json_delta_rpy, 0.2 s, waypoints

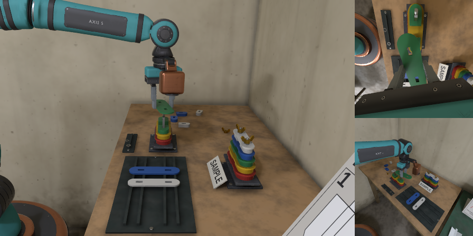R 634 158 178, 0 0 -100, 90 43 0, 46. Camera 830 -779 465, -15 93 -33, 99 17 3

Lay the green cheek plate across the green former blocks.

{"arm": {"position": {"x": -11.6, "y": 79.0, "z": -8.3}, "rotation": {"roll": 0.1, "pitch": 0.1, "yaw": -13.6}, "grip": 0.31}}
